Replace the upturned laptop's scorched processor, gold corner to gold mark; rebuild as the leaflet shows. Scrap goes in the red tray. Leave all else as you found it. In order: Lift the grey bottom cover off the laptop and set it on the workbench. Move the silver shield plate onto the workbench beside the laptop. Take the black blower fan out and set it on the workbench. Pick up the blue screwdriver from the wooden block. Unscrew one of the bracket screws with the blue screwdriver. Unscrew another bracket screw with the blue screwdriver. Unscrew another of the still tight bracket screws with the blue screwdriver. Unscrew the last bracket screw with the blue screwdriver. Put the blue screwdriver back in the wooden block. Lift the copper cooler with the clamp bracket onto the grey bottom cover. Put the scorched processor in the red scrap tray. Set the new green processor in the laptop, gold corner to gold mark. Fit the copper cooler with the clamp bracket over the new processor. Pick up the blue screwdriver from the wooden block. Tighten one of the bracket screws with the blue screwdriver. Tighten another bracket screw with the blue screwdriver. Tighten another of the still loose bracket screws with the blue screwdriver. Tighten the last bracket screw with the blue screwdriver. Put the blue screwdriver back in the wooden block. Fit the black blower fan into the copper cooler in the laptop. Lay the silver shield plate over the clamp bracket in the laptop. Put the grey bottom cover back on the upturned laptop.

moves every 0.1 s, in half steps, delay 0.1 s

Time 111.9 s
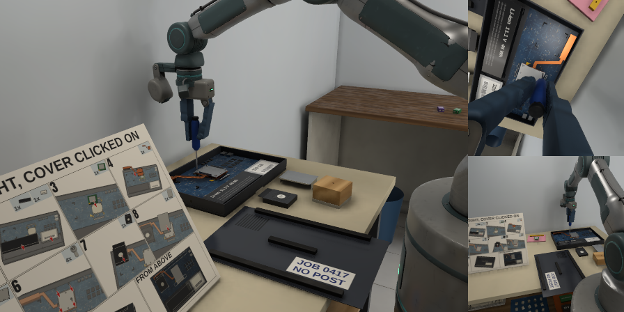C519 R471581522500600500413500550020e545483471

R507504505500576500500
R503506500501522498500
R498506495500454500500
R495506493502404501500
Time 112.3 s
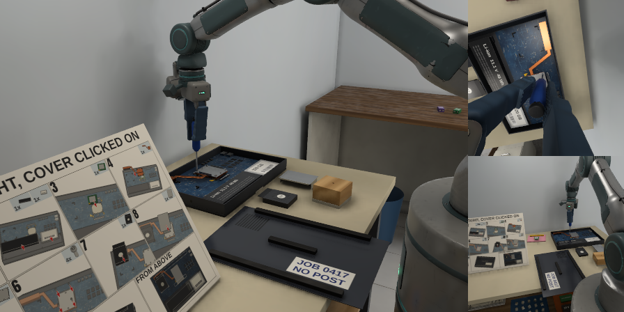C519 R473582523500600499452500588020e545484472

R494504491501378503500
R496504490499372501500
R498504489498372501500
R500504487501372502500
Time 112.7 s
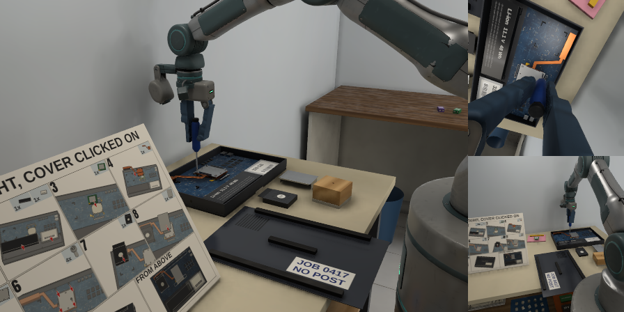C519 R471582522500600500405500533020e544484471

R503504488500372502500
R505504488500372502500
R508504490500372500500
R510504492499370502500
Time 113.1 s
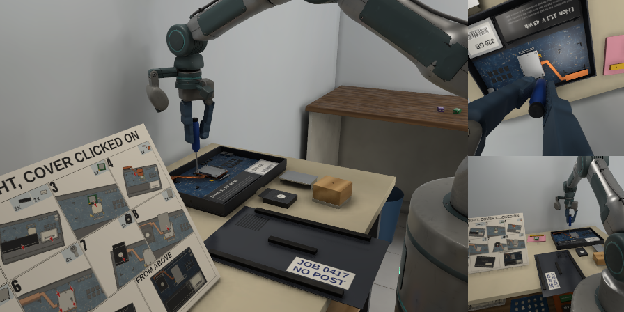C519 R471582520500600500414500448020e545483470

R510504493500370500500
R511504495500372500500
R512504498501372502500
R512504500500372502500
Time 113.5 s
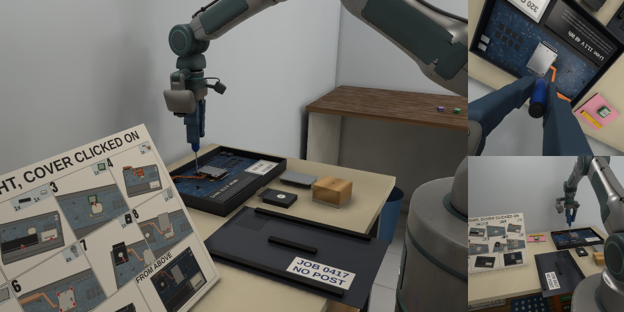C519 R473582519500600500486500401020e546481469

R512504503500372500500
R510504503502372501500
R509504505502372501500
R507504507501372501500
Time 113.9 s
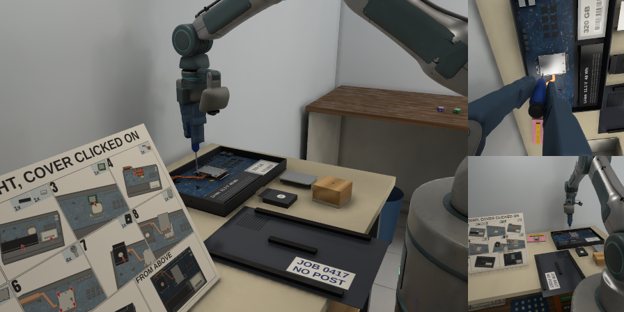C519 R475582519500600499567499426020e547480469

R506504508501370502500
R504504509501370502500
R502504510500372502500
R500504508502380502500
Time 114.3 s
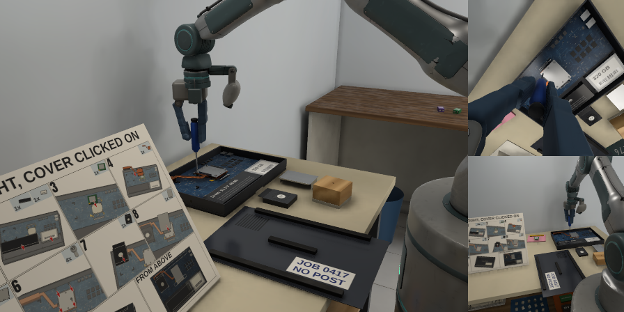C519 R476582521500600499600500505020e547480470

R499498504501420502500
R499492502
R500490500
R501490498502498501500
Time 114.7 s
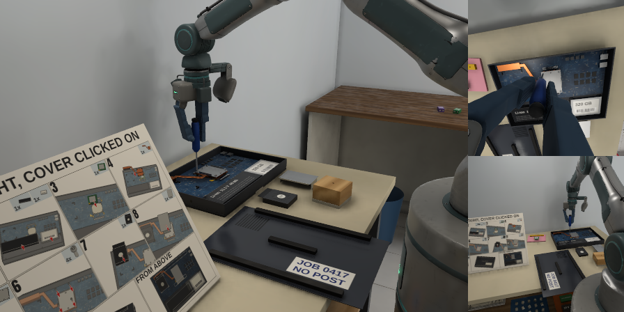C519 R476582522500600499582500557020e547481471

hold
R502496497500500500500
hold
hold
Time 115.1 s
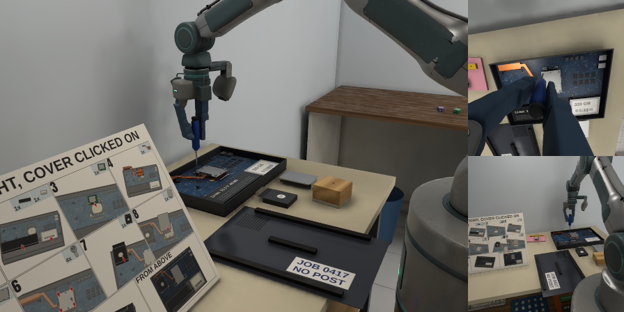C519 R476581522500600500582500558020e547480471

R503498495500550500500
R504496491500598500500
R503496486501626498500
R500496485501626498500
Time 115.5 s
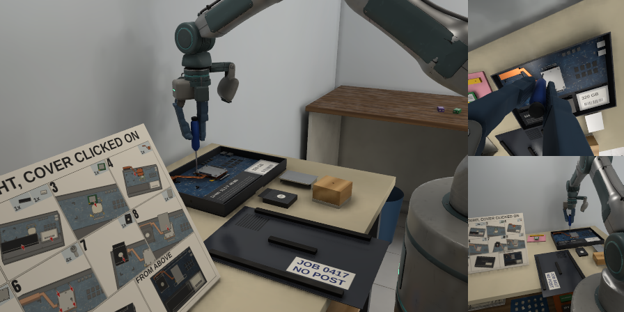C519 R476581522500600500596500529020e548480470

R497498488500626498500
R497496490500626500500
R495496491500626500500
R493496493500626500500
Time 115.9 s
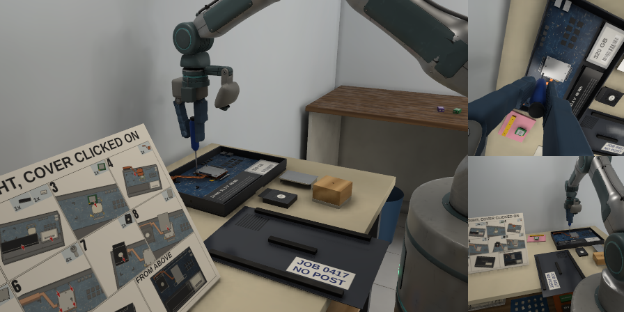C519 R475581519500600500584500445020e547479469

R491498494500626500500
R492498498500628500500
R492498499500628500500
R492498501500626500500
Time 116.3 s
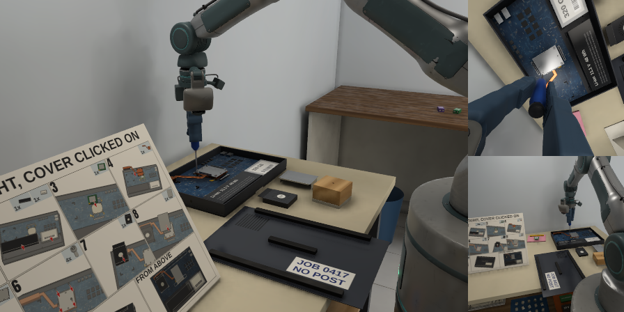C519 R473581519500600500511500401020e546480469

R492498503500626500500
R494496506500626500500
R497496507500628500500
R498496510500628500500
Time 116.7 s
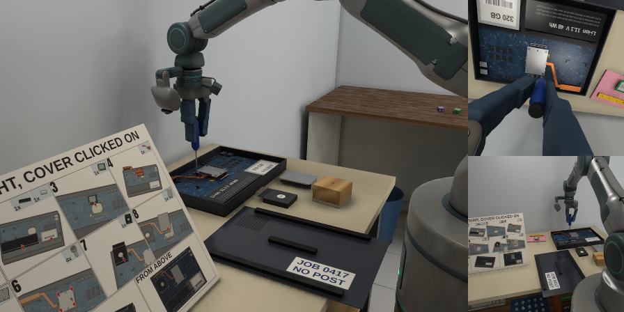C519 R472581519500600500430500428020e545482469

R501498510500626500500
R503498510501626498500
R505498509502626498500
R507496507502628500500
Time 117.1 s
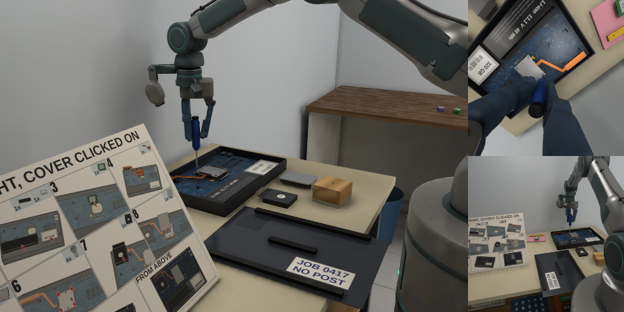C519 R471581521500600499400500508020e545484471

R508498506502628499500
R509500504500618500500
R507504502500576500500
R504506501500522500500
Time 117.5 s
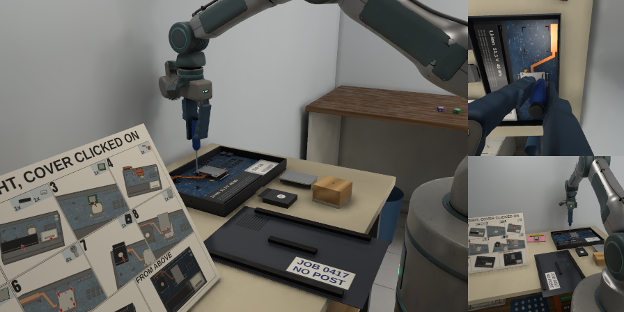C519 R472581523500600500442500581020e545483471

R499506497500454500500
R494506494500404500500
R494504491502378501500
R496504490501372501500
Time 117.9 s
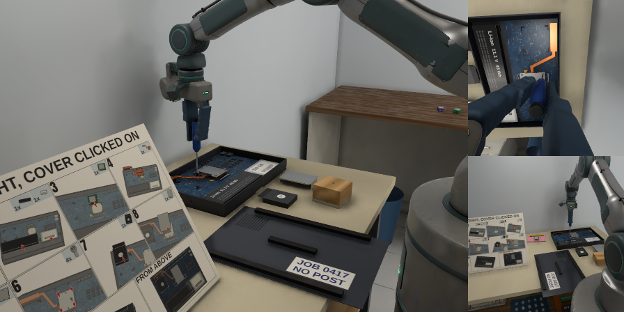C519 R472582523500600500428500570020e545484471

R498504489501372502500
R498504488498372501500
R501504488500372500500
R503504488500372502500
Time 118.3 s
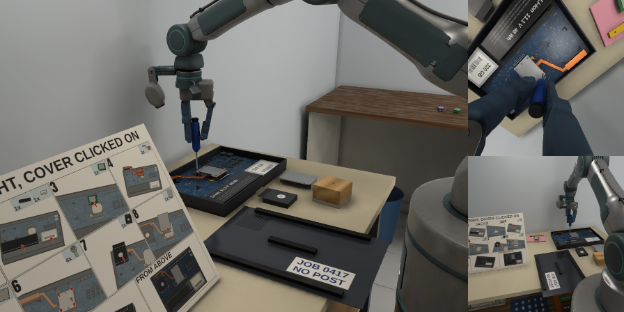C519 R471582521500600500401500490020e544484470

R506504489499372502500
R508504491499372502500
R510504493500370500500
R512504492501370502500
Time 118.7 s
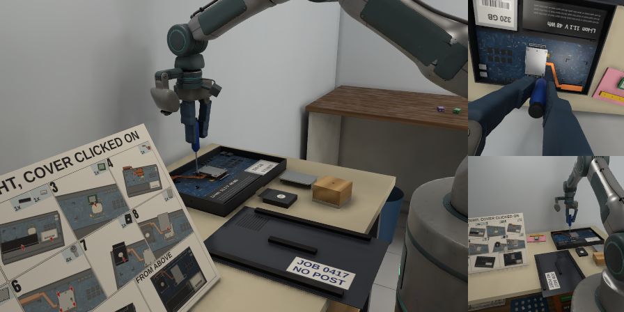C519 R472582519500600500444500417020e545482470

R511504496501372502500
R512504498500372500500
R512504501500372500500
R511504503500372500500
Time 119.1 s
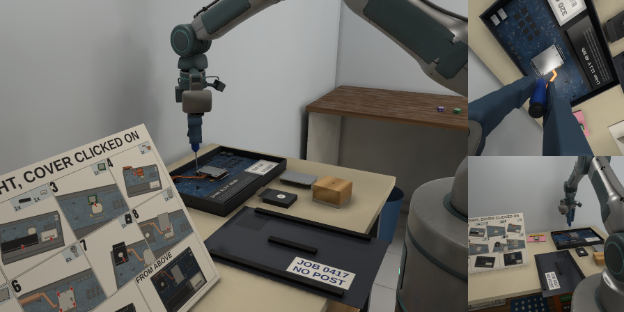C519 R474582519500600500529500404020e546480469

R510504506499372502500
R507504507500370500500
R507504507501372502500
R505504507501372502500
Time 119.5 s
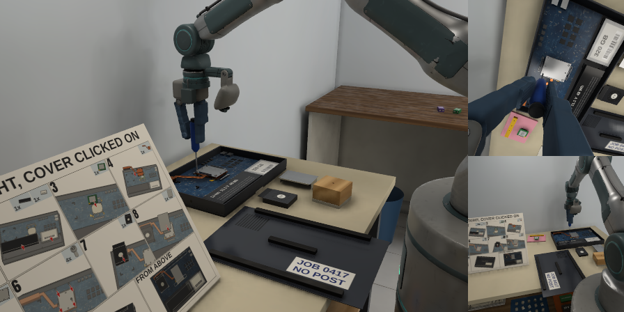C519 R476582520500600499592500461020e547480470

R501504508500372502500
R500504508500380500500
R499496504502420501500
R502490501502466501500
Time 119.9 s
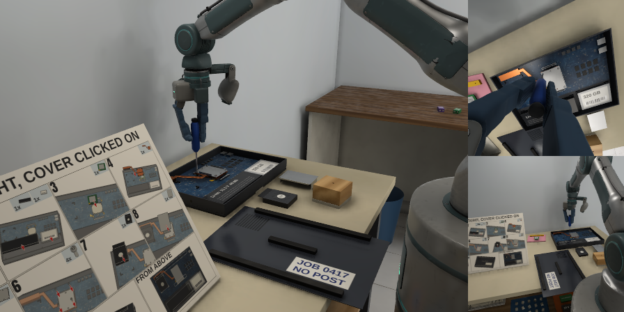C519 R476582522500600499589500545020e547481471

R501490498502492501500
hold
R502496497500500500500
hold
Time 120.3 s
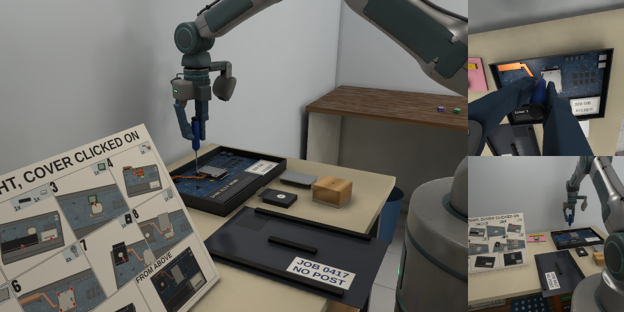C519 R476581522500600500582500558020e547480470

hold
hold
R503496500500508500500
R506496495500546500500
R511496488500586500500
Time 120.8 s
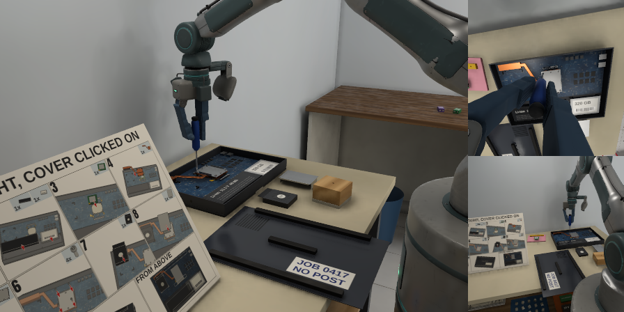C519 R476581522500600500583500556020e547480470

R511496483500610500500
R510494482500614500500
R508496483498614500500
R507498483498614498500
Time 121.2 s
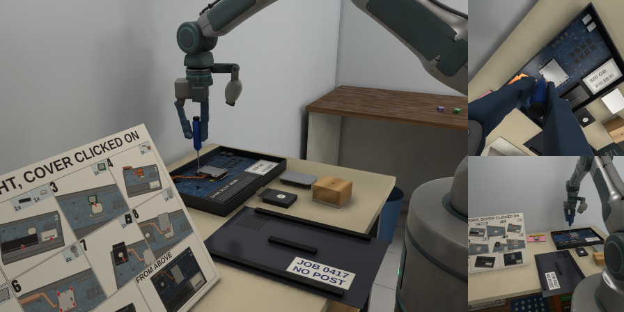C519 R477581519500600500600500492020e549477469

R504498486499614498500
R503496487501614497500
R503496488500614500500
R502498488500614500500
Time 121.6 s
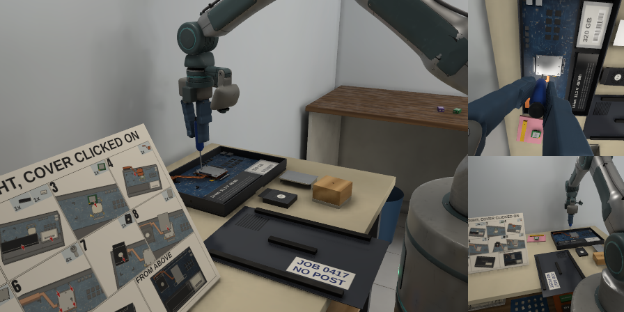C519 R478581517500600500564500424020e549476468

R502498492500614500500
R502496494501614498500
R502496496500614500500
R502496498500614500500
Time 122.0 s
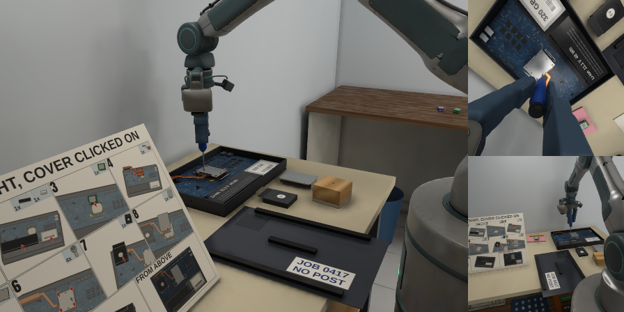C519 R478581515500600500491500400020e549475467

R504498499500616500500
R504498500500616500500
R507498502502614499500
R507496503501614498500
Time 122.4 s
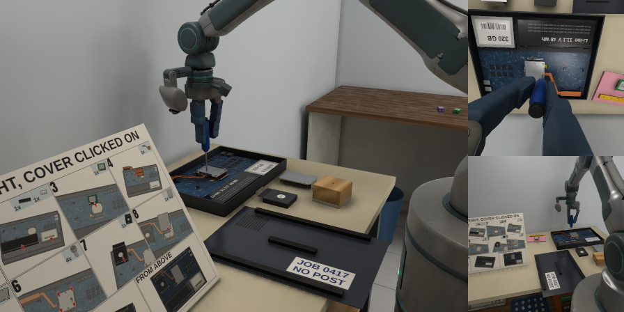C519 R478581515500600499422499438020e550475467

R510498503501614498500
R512498501500616500500
R514498501500616500500
R516496502502614500500
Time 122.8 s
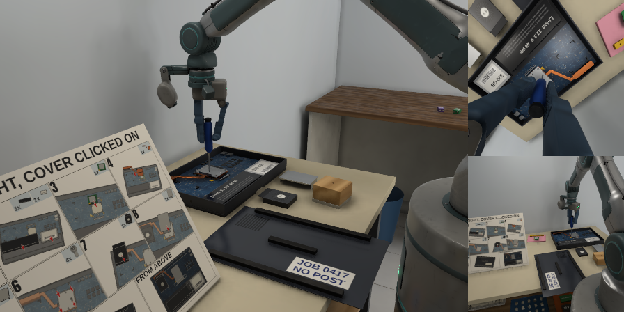C519 R480581516500600499401500512020e550474467

R518496502502614499500
R518496499502614499500
R519496497500616500500
R519498495500614500500
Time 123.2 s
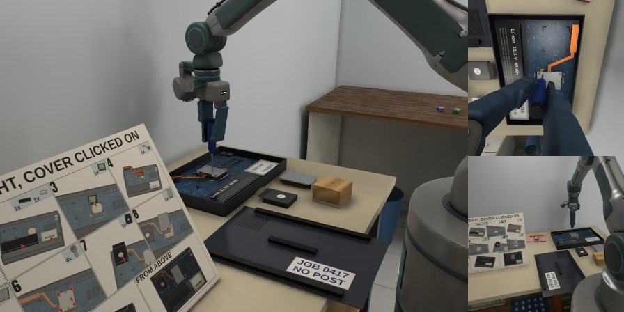C519 R483581517500600500439500580020e552472467

R521498493499614497500
R520496493500608498500
R512496495500572498500
hold
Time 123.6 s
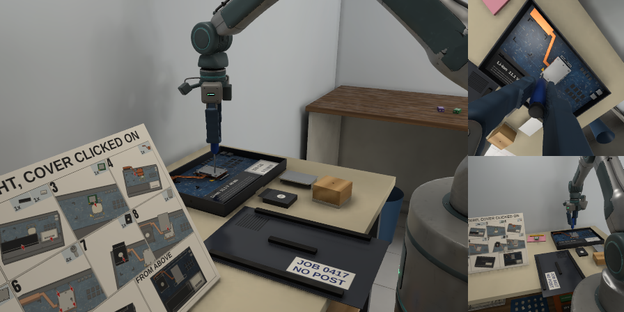C519 R487581516500600500513500599020e554470466

R501498498
R501498498500500500500
hold
hold
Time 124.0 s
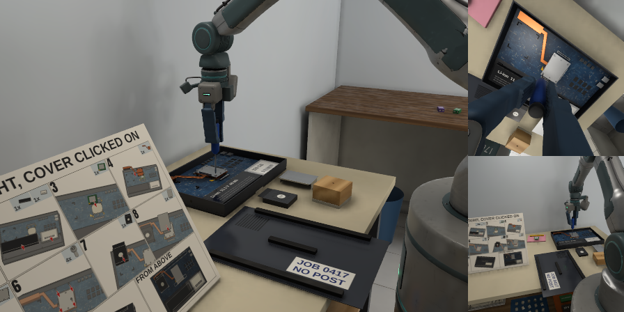C519 R487581515500600500526500597020e554470466

R501502498
R502506499500498500500
R502508499
R502508499501490502500
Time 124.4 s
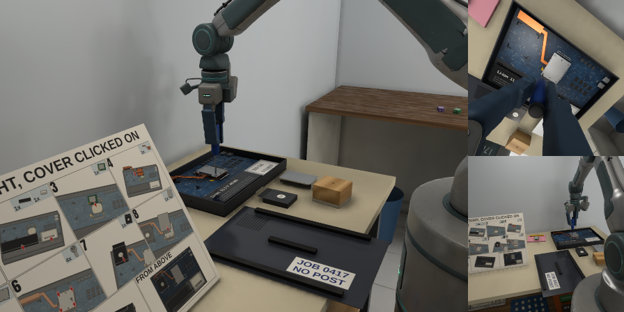C519 R487582515500600500526500597020e554470466

R498506499501452502500
R494504499500408502500
R492504497500382500500
R492504496500376500500
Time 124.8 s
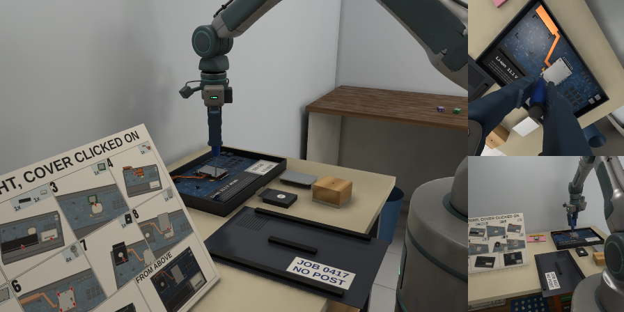C519 R486583516500600500485500599020e554471467

R493504494499376502500
R493504492499376502500
R495502491499376502500
R495502491500376500500
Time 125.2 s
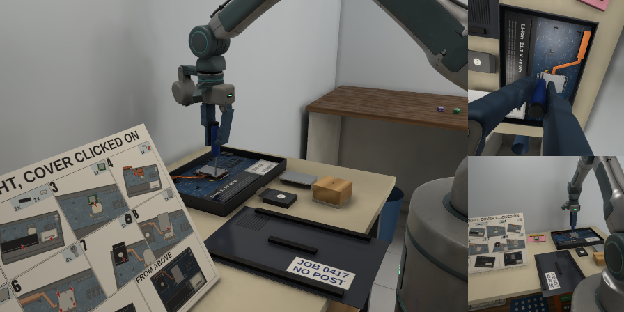C519 R485583515500600500415500553020e553472466

R499502489498376501500
R502502489499376502500
R504502488500376502500
R504504489500376502500
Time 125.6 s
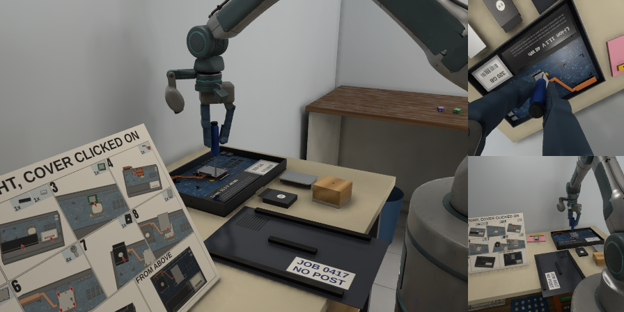C519 R484583513500600500404500471020e552472466

R505504489500376500500
R507504490499376502500
R509504492499376501500
R510504494499376503500
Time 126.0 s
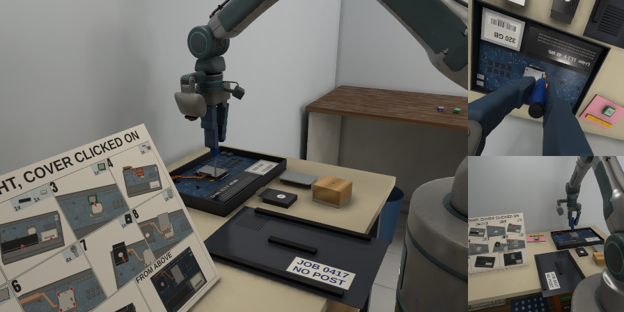C519 R485583511500600500459500409020e553470464

R510504497500376500500
R510504499500376502500
R510504501500376502500
R512504502499376502500
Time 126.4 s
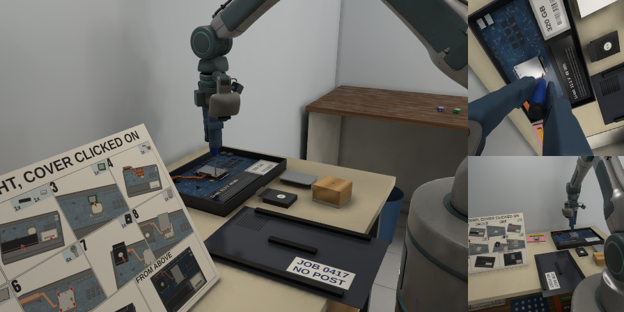C519 R487583511500600500542500409020e554469464

R510504503500376500500
R509504505500376500500
R506504508500376500500
R506504509501376502500
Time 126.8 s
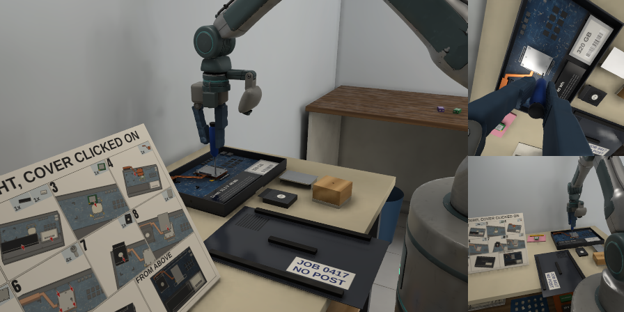C519 R488583512500600500596500473020e555469465

R502504510500376502500
R500504508500382502500
R499504504502422501500
R500504500
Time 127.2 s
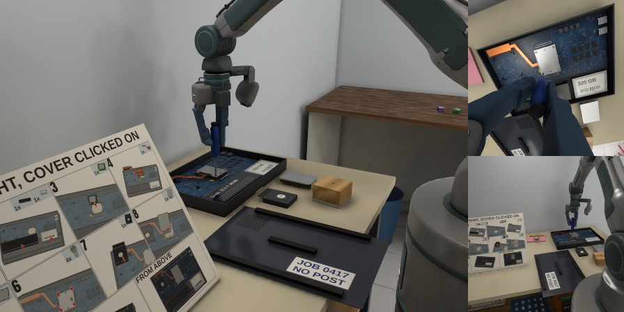C519 R489583514501600499586500552020e555470466

R501504498502494501500
hold
hold
hold
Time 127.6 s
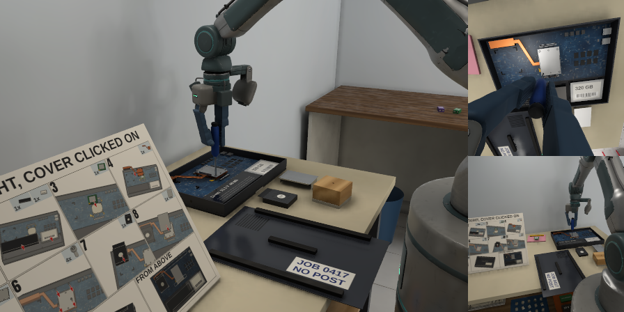C519 R489583514500600500582500557020e555470466

hold
R501496498
R501490498
hold
R501490498
hold
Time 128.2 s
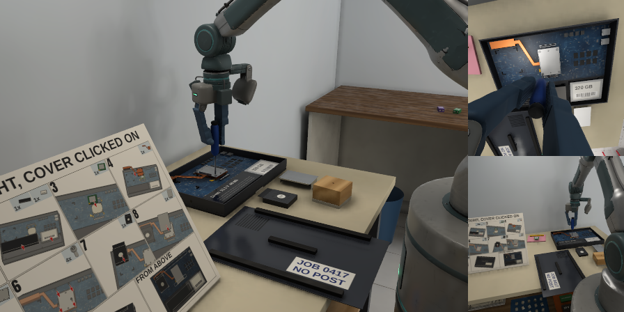C519 R489582514500600500582500557020e555469466

hold
hold
R503496492500550500500
R504496488500598500500
R503496486500626500500
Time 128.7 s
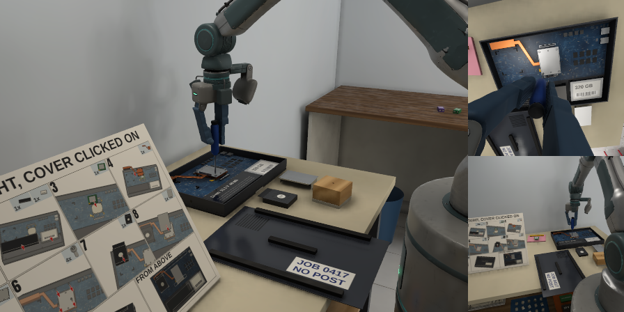C519 R489581514500600500588500548020e555469465

R500496487500626500500
R495498490500626500500
R493498491500626498500
R493498494499626498500
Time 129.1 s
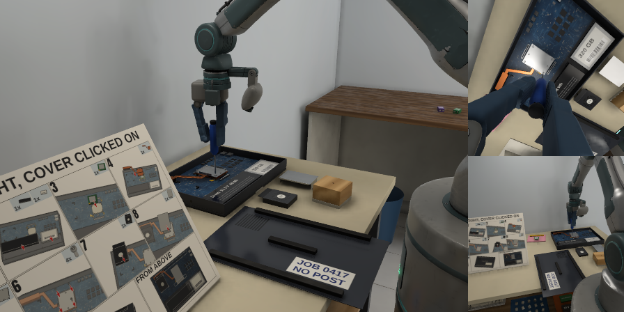C519 R488581511500600500593500464020e555468464

R492498496500626500500
R491498497500626500500
R490496497500626500500
R491496501500628500500
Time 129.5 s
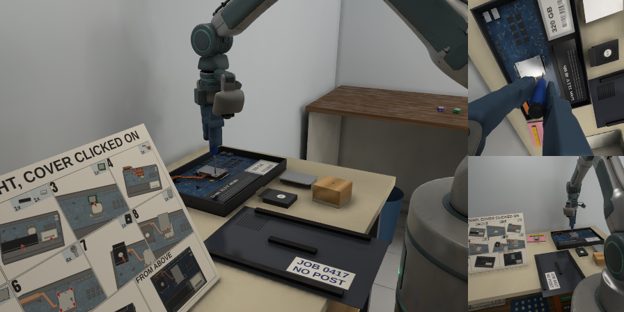C519 R486581511500600500532500405020e554469464

R492496503500628500500
R493498507500626500500
R494498508500626500500
R498498508500626500500
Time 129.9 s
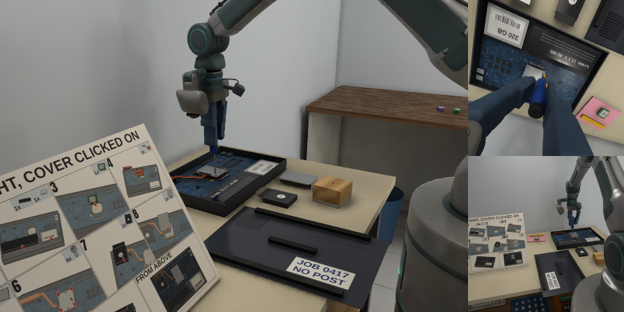C519 R484581511500600499447500415020e553470464

R500496508500628500500
R502496508501628498500
R505498510503628499500
R507498509502626500500
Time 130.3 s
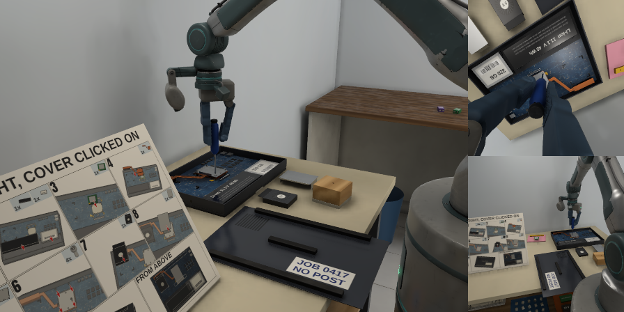C519 R484581513500600499401500487020e553471466

R509498507500626500500
R510498505500626500500
R509500504500618500500
R507504502501576499500
